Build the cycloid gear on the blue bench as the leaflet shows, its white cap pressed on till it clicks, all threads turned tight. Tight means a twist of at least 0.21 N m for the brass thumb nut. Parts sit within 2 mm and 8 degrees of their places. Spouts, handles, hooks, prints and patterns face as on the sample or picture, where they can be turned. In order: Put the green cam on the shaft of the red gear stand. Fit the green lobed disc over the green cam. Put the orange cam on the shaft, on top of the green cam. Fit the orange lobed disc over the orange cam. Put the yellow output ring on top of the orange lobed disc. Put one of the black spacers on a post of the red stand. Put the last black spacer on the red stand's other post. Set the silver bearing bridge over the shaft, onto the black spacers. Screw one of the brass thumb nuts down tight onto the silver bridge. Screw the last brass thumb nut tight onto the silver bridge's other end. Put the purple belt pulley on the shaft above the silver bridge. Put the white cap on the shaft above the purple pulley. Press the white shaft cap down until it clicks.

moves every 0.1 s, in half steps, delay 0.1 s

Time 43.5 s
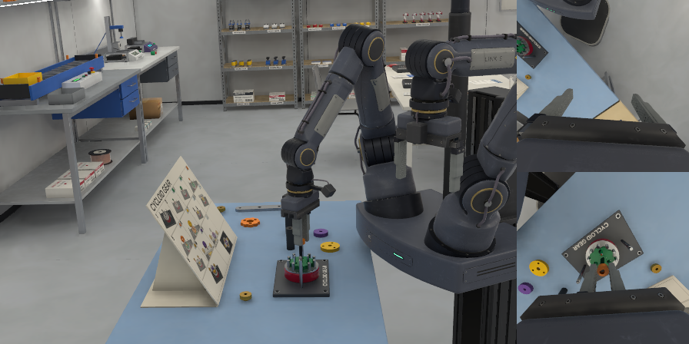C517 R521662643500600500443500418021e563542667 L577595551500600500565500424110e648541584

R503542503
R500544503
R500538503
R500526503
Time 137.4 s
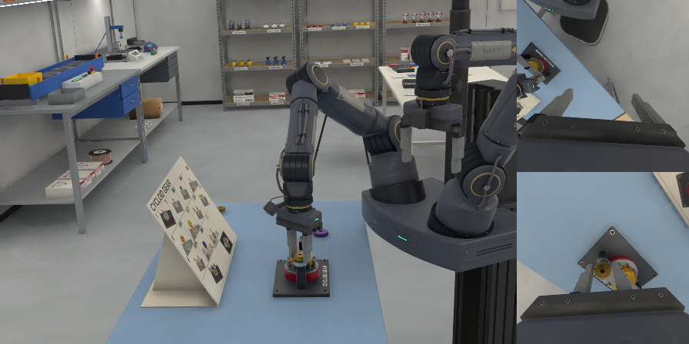C517 R519666627499600500430500571036e531569695 L585595578500600500565500424110e657541611

hold
hold
hold
R500498503500514500500
R500498503500538500500
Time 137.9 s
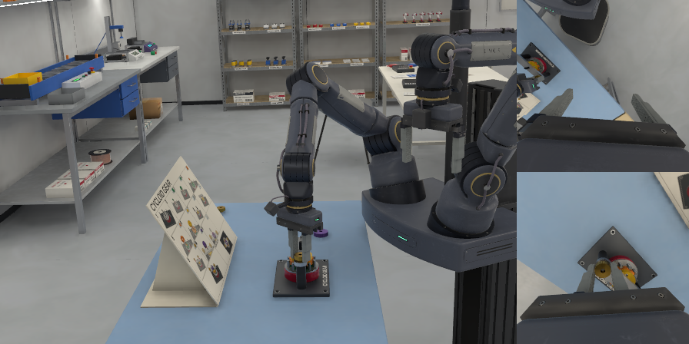C517 R519666627499600500429500571028e531569695 L585595578500600500565500424110e657541611

R500498503500566500500
R500498503500596500500
R500498503500614500500
R500498503500616500500
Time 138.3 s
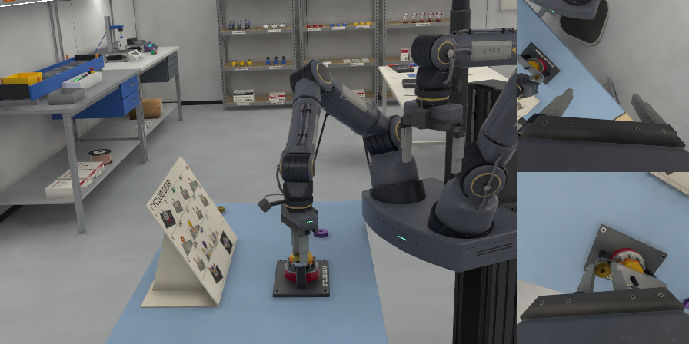C517 R519666627500600500470500596028e534567692 L585595578500600500565500424110e657541611

R500498503500618500500
R500498503501618501500e537484474
R500498503501618501500
R500498503501620501500
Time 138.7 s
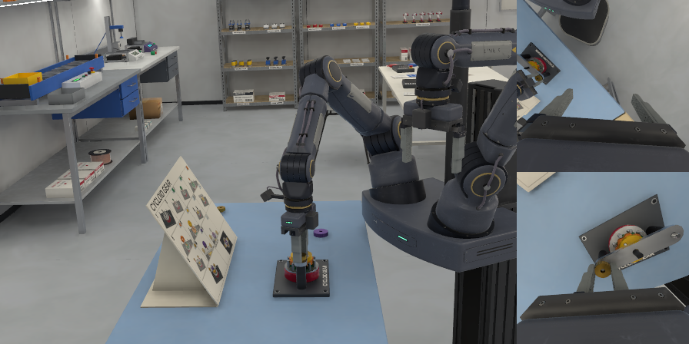C517 R519666627500600500554500584028e541563688 L585595578500600500565500424110e657541611

R502498504500620500500
R502498504500618500500
R502498504500620500500
R502498504500618500500
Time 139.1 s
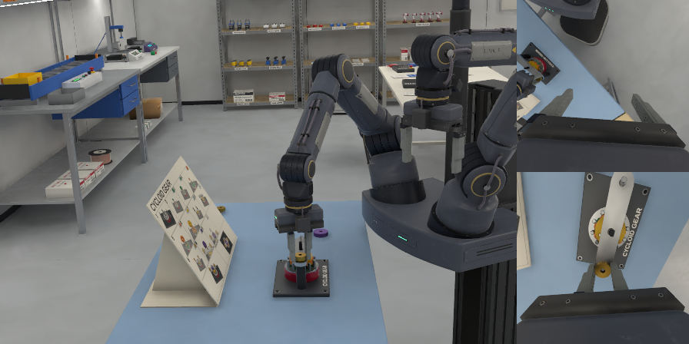C517 R519666627500600500600500510028e548561683 L585595578500600500565500424110e657541611

R502498504500616500500
R502498504501620499500
R502498504501618499500e540504469
R502498504500620500500
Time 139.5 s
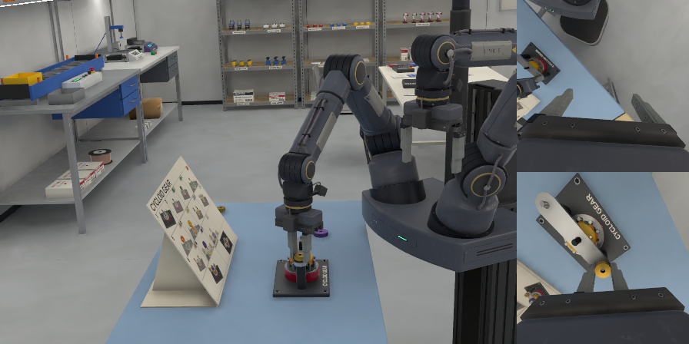C517 R519666627500600500578500437028e555560679 L585595578500600500565500424110e657541611

R502498504501606501500
R502498504501584501500
R500498503500554500500
R500498503500526500500
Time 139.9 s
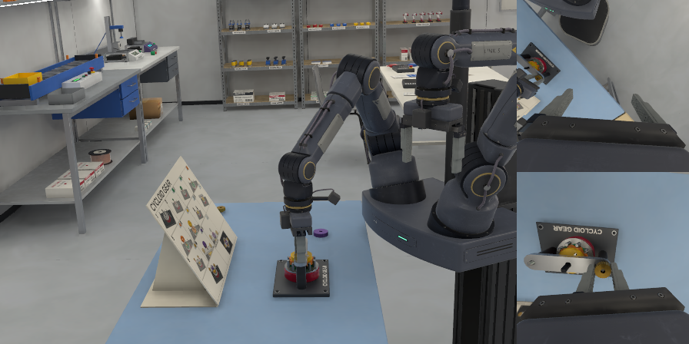C517 R519666627500600500508500400029e563561673 L585595578500600500565500424110e657541611

hold
hold
R500500503500502500510
R500500503500502500509
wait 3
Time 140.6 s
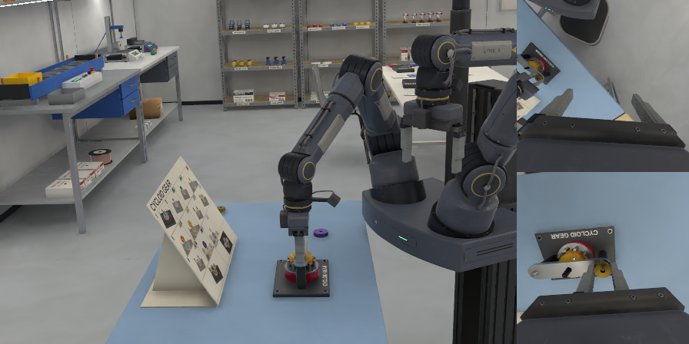C517 R519666627500600500491500400029e563561673 L585595578500600500565500424110e657541611

hold
R503498503500500500500
hold
hold
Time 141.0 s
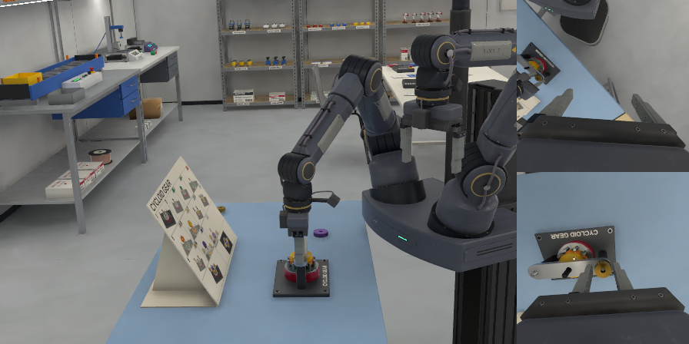C517 R519666627500600500491500400038e563562673 L585595578500600500565500424110e656541611

hold
R500488503
R500474503
R499460504
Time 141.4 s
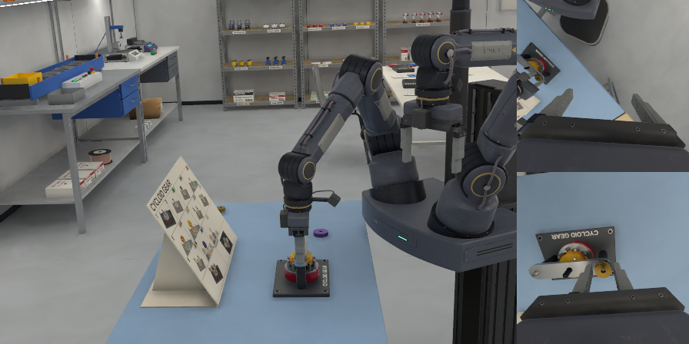C517 R519666627500600500491500400038e564561673 L585595578500600500565500424110e657541611

R499452510500498500500
R494460524500492500500
R486470539500486500512
R481482550500482500500
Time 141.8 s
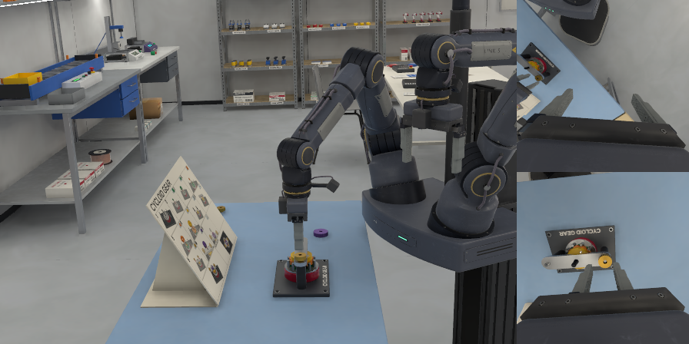C517 R519657628500600500492500400038e565557677 L585595578500600500565500424110e657541611

R480492557500480500500
R476502570500476500500
R470506583500472500500
R463510599500466500500
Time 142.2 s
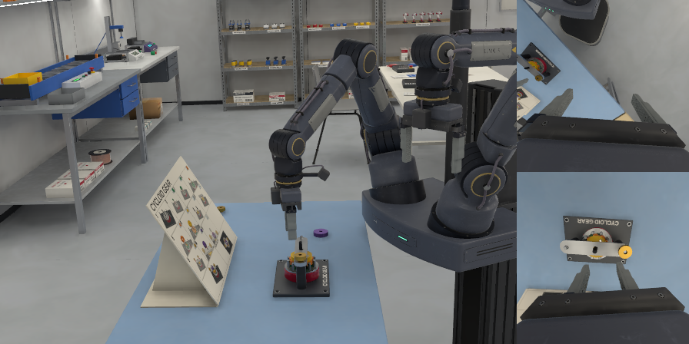C517 R514655642500600500509500400050e561552685 L585595578500600500565500424110e656541611

R459512606500462500500
R458514611500460500500
R458514614500460500500e466492561
R458514616500460500500
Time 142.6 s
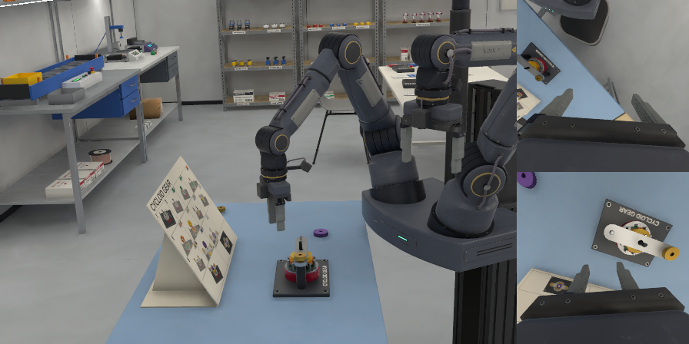C517 R505658664501600500536500407050e553548699 L585595578500600500565500424110e656541611

R458514614501460501500
R457516618501458501500
R458514614500460500500
R457514615500460500500
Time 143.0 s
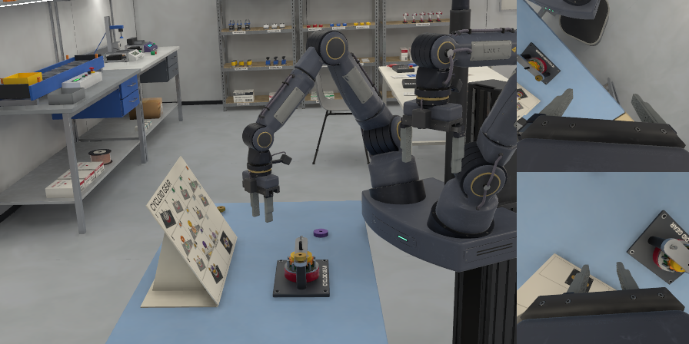C517 R495661688500600500562500422050e545548713 L585595578500600500565500424110e657541611

R458514614500458500500
R458516614500458500500
R458514614501460501500
R457514612501460501500
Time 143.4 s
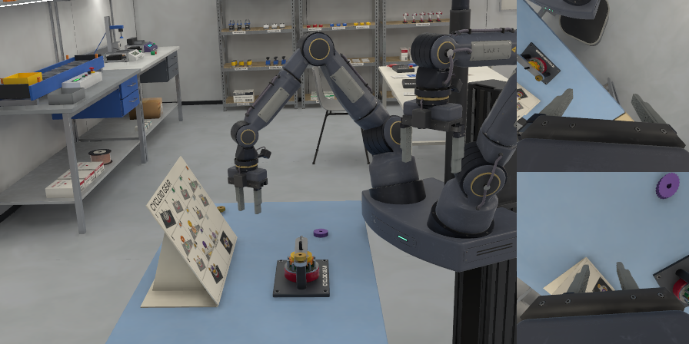C517 R486665713501600500583499445050e539551728 L585595578500600500565500424110e657541611

R457514612500460500500
R459514612500460500500
R457514615499458501500
R458514614500458503500
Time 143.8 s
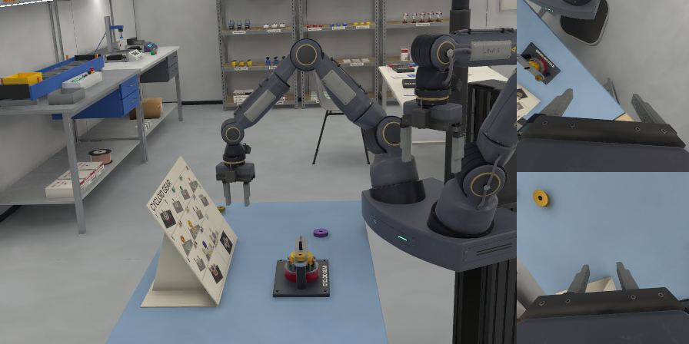C517 R476668738501600500596499472050e533556742 L585595579500600500565500424110e657541611

R459516612501460501500e475540548
R460516605500462500500e474546544
R463520596500464500500
R471522582501470501500
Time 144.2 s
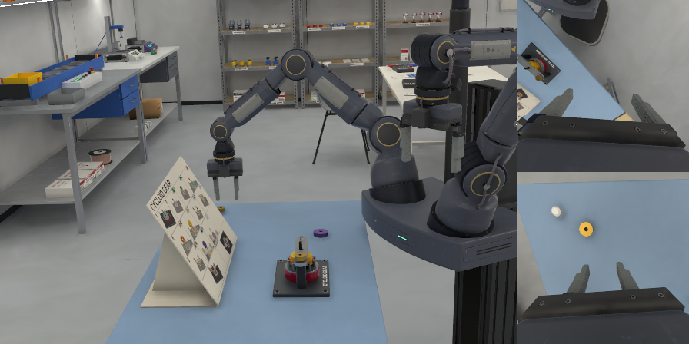C517 R467672762501600500600499501050e528565753 L585595579500600500565500424110e657541611

R479524562501476501500
R485526540501484501500
R491524522499492501500
R496516510
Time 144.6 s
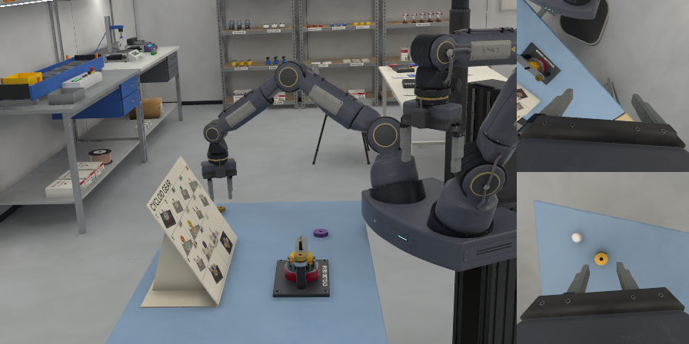C517 R462676775501600500598499519050e524575760 L585595579500600500565500424110e657541611

R502508504
R501502499501500501500
hold
hold
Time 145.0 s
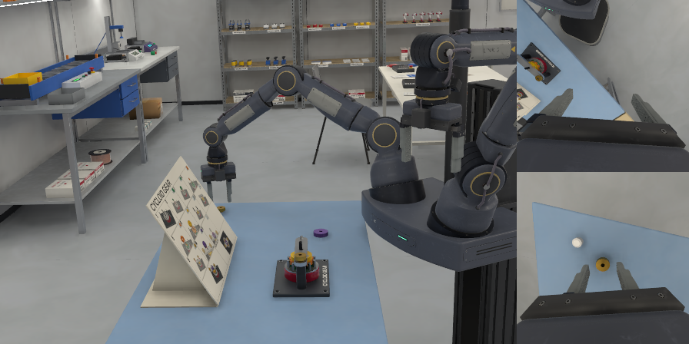C517 R461680777500600500598500521050e523577761 L585595579500600500565500424110e657541611

hold
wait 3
R503496497
hold
R504498498
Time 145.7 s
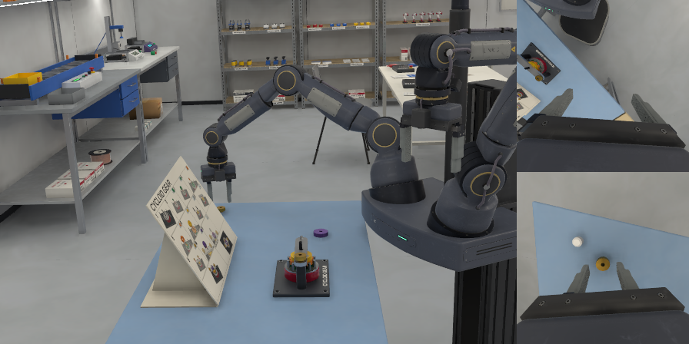C517 R461680777500600500598500521050e523577761 L585595579500600500565500424110e657541611

hold
hold
R501508499
R501518499
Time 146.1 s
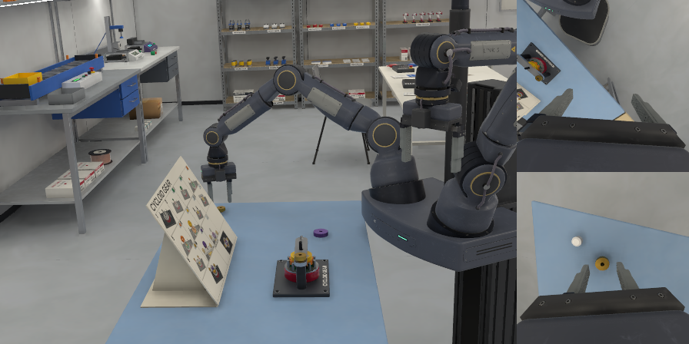C517 R461680777500600500598500521050e523577761 L585595579500600500565500424110e657541611

R501524499
R501526499
R504520498
R503510500
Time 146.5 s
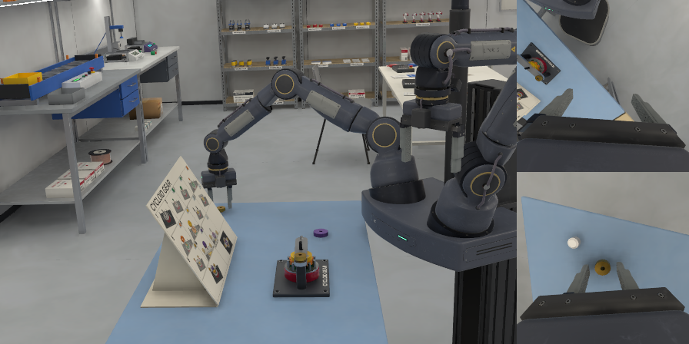C517 R461686777500600500598500521050e522580761 L585595579500600500565500424110e657541611

hold
hold
R503498500500500500468
hold
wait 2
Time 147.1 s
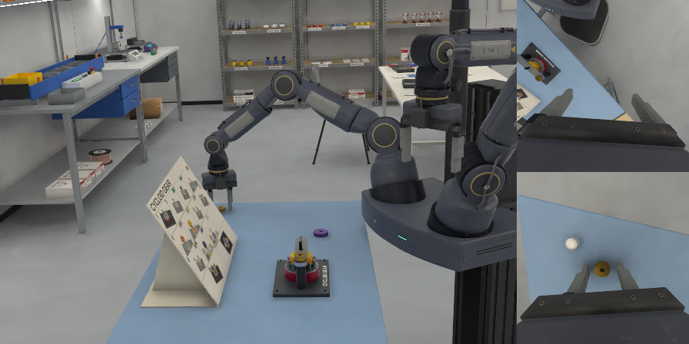C517 R461687777500600500598500521049e521580761 L585595579500600500565500424110e657541611

hold
hold
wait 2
R501488499
R503474497500498500500
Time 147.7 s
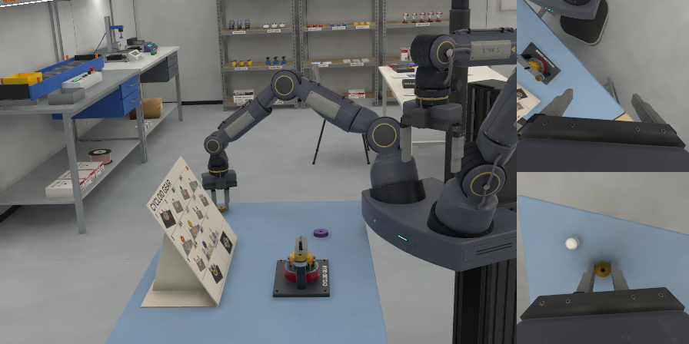C517 R461687777500600500598500521029e521580761 L585595579500600500565500424110e657541611

R511458483500490500500
R520452464500482500500
R533454441500472500500
R542462422500464500500
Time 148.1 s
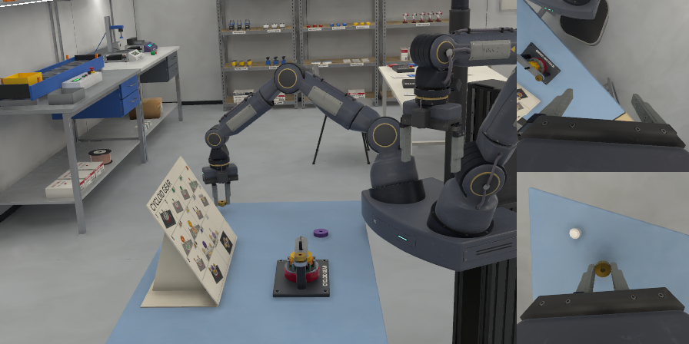C517 R463679773500600500596500528029e525574760 L585595579500600499565499424110e657541611

R551468403500456500500
R557476397499452499500
R559476391499448499500
R559476391500448500500
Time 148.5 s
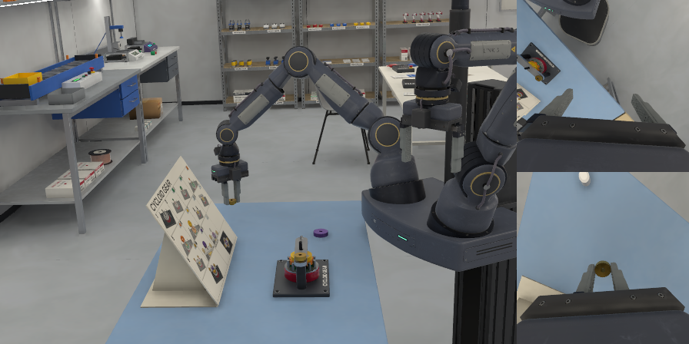C517 R473673753500600500583500556029e532562754 L585595579500600499565499424110e656541611

R559476389500448500500
R558478393499450499500
R556480394499450499500
R558478396500450500500
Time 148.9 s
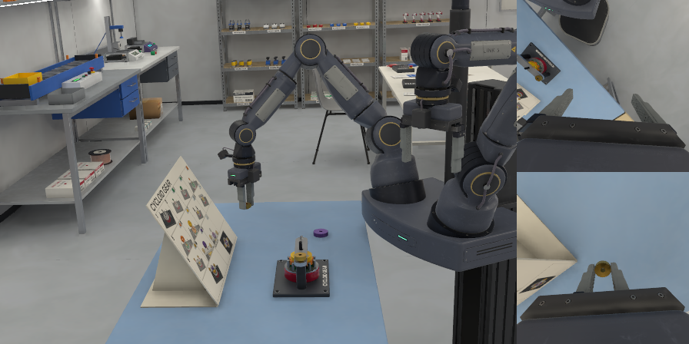C517 R486668729500600500554500584029e538554748 L585595579500600500565500424110e656541611

R559478391500448500500
R559476391499448499500e510484463
R559478391499448499500
R556478394500450500500
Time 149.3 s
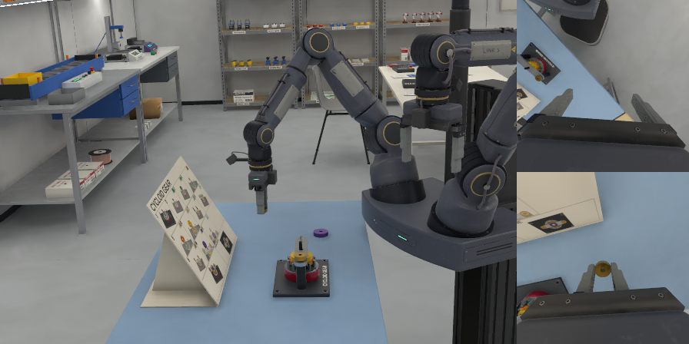C517 R498663706500600500518500598029e541550741 L585595579500600500565500424110e656541611

R556478394500450500500
R559478394499450499500
R557482397499450499500
R553484404499454499500
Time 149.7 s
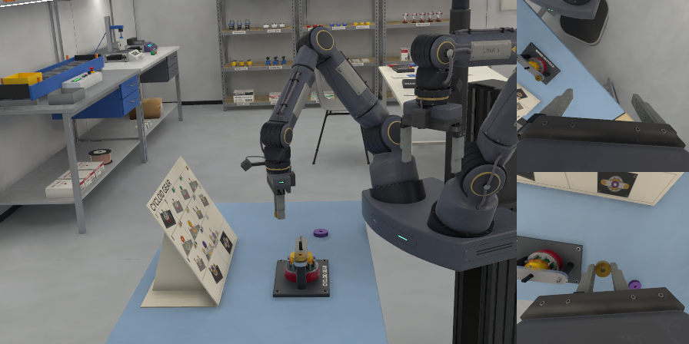C517 R510659682500600500480500598029e541549733 L585595578500600500565500424110e656541611

R547492416500460500500
R537502431499468501500
R525514455497478500500
R516520474499486499500
